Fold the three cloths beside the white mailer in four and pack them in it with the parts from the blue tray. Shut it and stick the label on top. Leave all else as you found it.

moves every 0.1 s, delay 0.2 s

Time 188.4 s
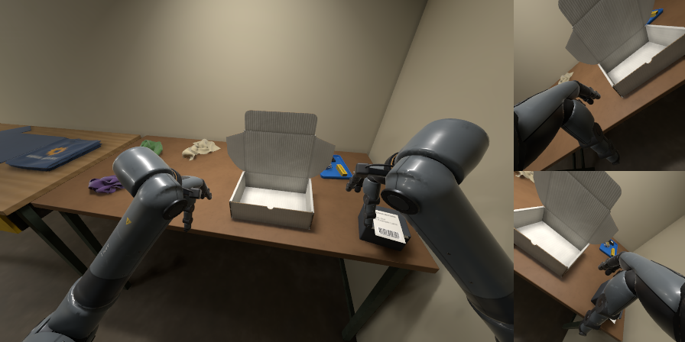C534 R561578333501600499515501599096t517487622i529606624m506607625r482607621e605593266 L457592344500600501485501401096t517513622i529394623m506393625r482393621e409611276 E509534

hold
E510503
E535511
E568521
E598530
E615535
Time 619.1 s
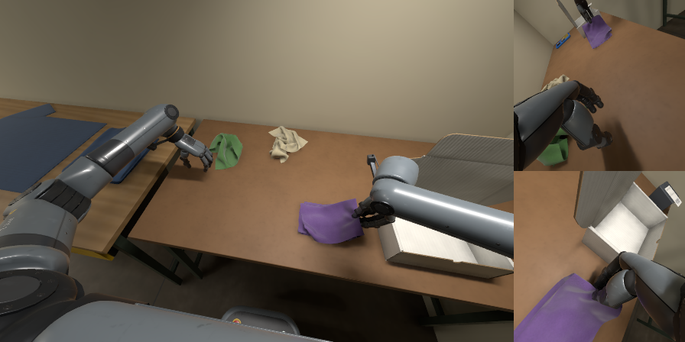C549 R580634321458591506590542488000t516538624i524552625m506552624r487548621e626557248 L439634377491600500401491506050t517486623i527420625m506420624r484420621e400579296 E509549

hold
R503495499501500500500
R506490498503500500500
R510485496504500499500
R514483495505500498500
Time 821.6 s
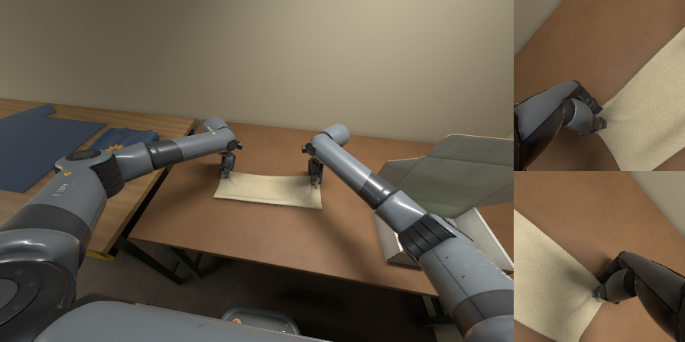C549 R555648367497587450504550586000t516542624i524553626m506551627r487548621e586590285 L468648379489587452480450415000t516461624i524449625m506450625r487452621e416572311 E509549

R500501496499500500500 L500500499
R499502492498500500500 L500501499
R499503490498500500500 L500501499499500500500
R499502491498500500500
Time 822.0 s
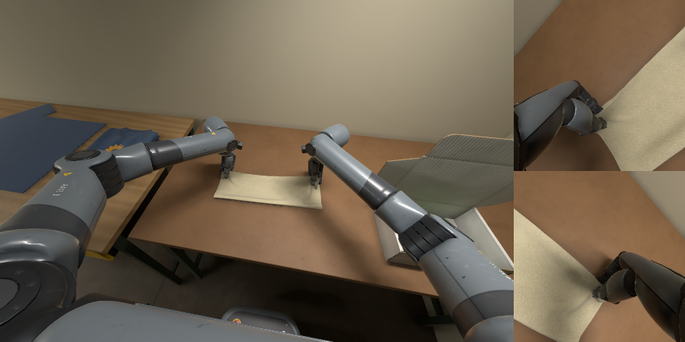C549 R555649365497586449504551586000t516542624i524553626m506551627r487548621e586591284 L467648379489587452481450415000t516461624i524449625m506450625r487452621e416572311 E509549

R500501494 L501500499
hold
R500500500
hold
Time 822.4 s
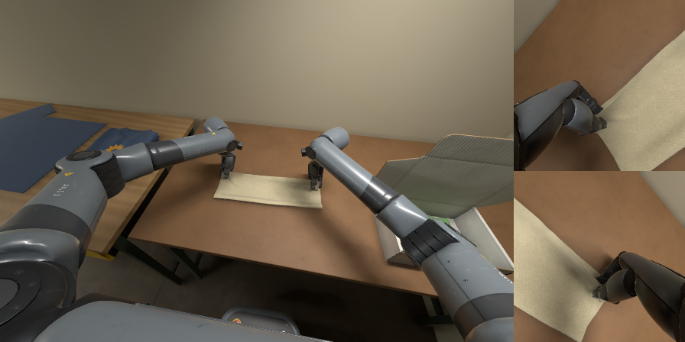C549 R555649363497585447504553585000t516542624i524553626m506551627r487548621e587592282 L468649379489586451480450416000t516461624i524449625m506450625r487452621e416572311 E509549

hold
Rt503518494i499490496m500492496 Lt503482494i499511496m500506497
Rt502508497i500499499m500499497r499506500 Lt502491496i500503498m500499498r499494500
R500500500t501493499i501507499m500511500r499516502 L500500501501499499500t501504499i501492500m500489500r499488500
Rt501485500i501512500m500513500r498517500 Lt501511500i501490500m500488500r499484501
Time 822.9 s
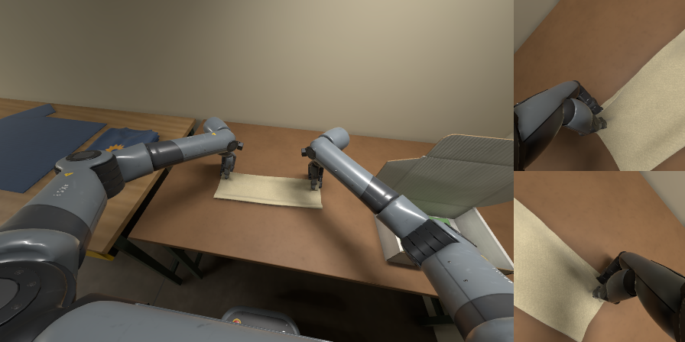C549 R555649363497585447504553585000t516543624i524554626m506552627r487548621e587592283 L468649379489586451480450416000t516461624i524449625m506449626r487452621e416572311 E509549

R500500501t501483500i501514500m500512499 L499500500500500500500t501512500i501485500m500488500r499491500
Rt500489500i501507499 Li501489499r499492500
Rt500496500i500501499r500502500 Lt500503500m500495500
Rr500501500 L500500500m500496500r500497500
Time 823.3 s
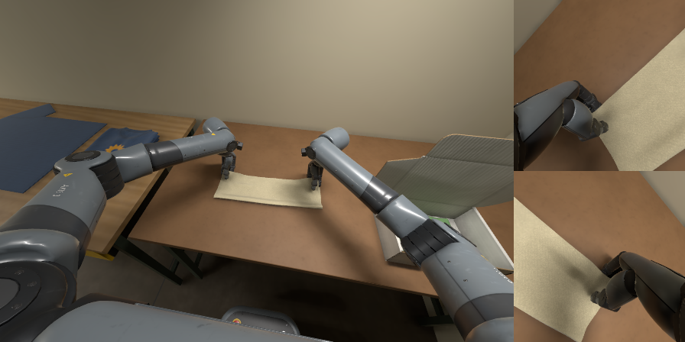C549 R555649363497585447504553585022t517528623i525567625m506566625r486565621e587592283 L468649379489587451481450415019t517472624i525437625m506436624r486437621e416572311 E509549

hold
Li500498501m500496501
L500500501i500498501m500497501
R502497504501500499500 L500498504501500500500
R503493509502501499500 L501495508503500499500i500498501
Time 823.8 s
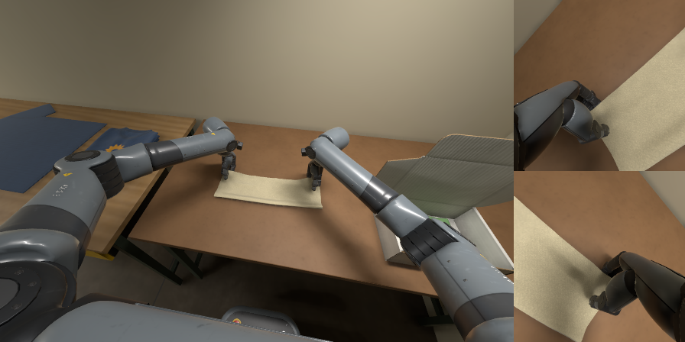C549 R555649363497585447504553585023t517527624i525566625m506567625r486566621e587592283 L468648379489587451481450415022t517473624i525434624m506434624r486434621e416572311 E509549

R504489512504501500500e503492505 L500490511504500499500
R503485512506499500500 L498486511506500499500i500501500m500501500
R502482506509496500500 L496484506508501498500m500502500
R499481500511492501500 L493483501510502497500
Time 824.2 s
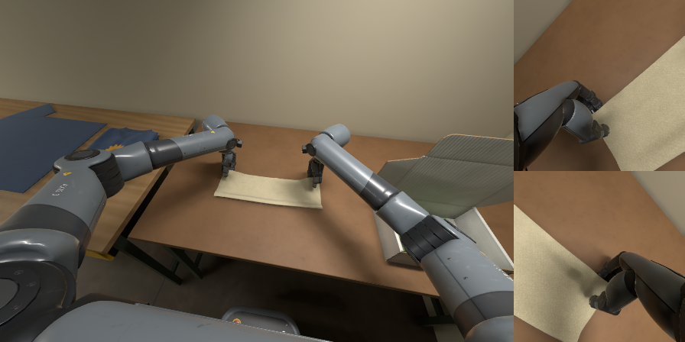C549 R556646367497587451505549587023t517527624i525566625m506567625r486566621e588589284 L467645383490589455480454413024t517473624i525432625m506432625r486434621e415570311 E509549

R498481497512490501500 L490482499512502497500e473489487
R497480497512490501500 L488481499512502497500
R495480497511491501500 L486482500511502497500
R495481498511491501500 L484482501510501497500
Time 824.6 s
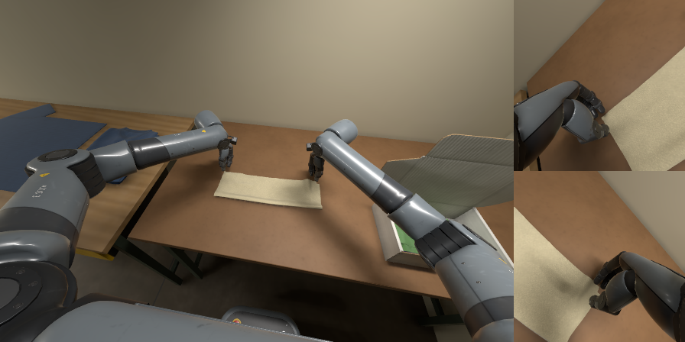C549 R556637368502595468492532594023t517527624i525566625m506567625r486566621e595590279 L464637384493596473476472407023t517473624i525433625m506434625r486434621e404566306 E509549

R495483499509492501500 L486484501509501497500
R496488498507494500500 L489488500506501498500
R498494499 L494494500503501499500
R499499499
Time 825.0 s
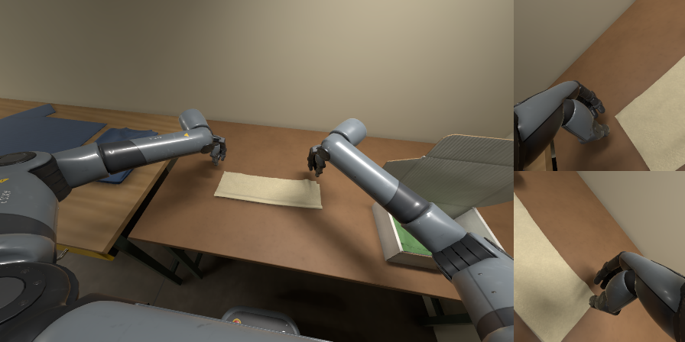C549 R554631368504598481482520596023t517527624i525566625m506567625r486566621e599590274 L458631385496599485473484405022t517473624i525433625m506434625r486434621e396563300 E509549

R500500500
hold
R500500500500499500500t500498500i500503500m500502500r500503500 Lt500503500i500498500m500498500r500497500
R496500499501496501500t500492500i501508500m500508500r499508500 L500499499501500499500t500508500i501493500m500492500r499492500
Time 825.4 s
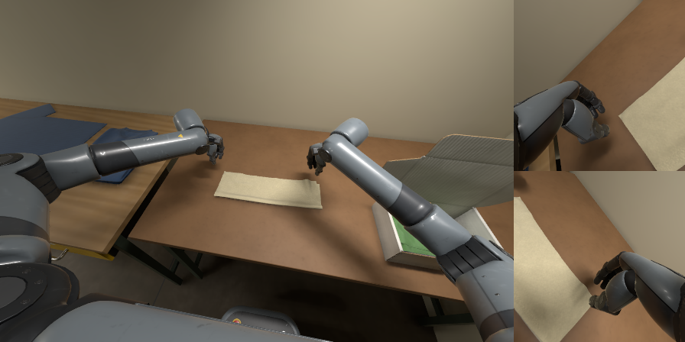C549 R553630367504598482480518596023t517527624i525566625m506567625r486566621e599590274 L457630385496599487473486405022t517473624i525433625m506434625r486434621e395563299 E509549

R492500499501492501500t500489500i501511500m500511500r499510500 L499498498502500499500t500508500i501492500m500492500r499492500
R488501498501488501500r499509500 L497497497503500499500t500506500m500494500
R484501498502484501500 L496496496504501499500
R482503497503482501500r500502500 L495496496504501499500
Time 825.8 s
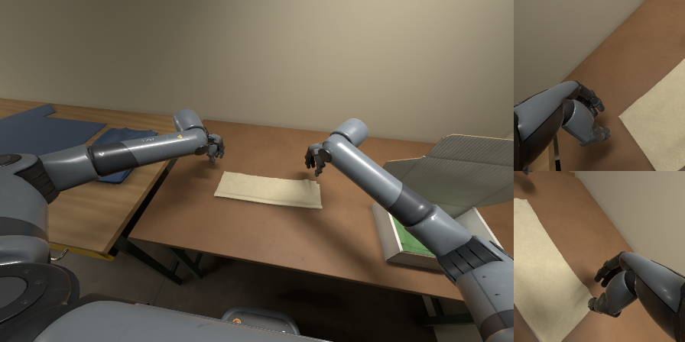C549 R550630367505599484469516594043t517518624i526576625m506577625r485576621e599590274 L457629384497599489473489404038t517480624i526426625m506426625r485426621e394563297 E509549

R481503497503482502500 L495496496504501499500
R480504497502482502500 L495496496504501499500
R480504497502482502500 L496495496504501498500
R479505497502482502500 L495495495504501498500
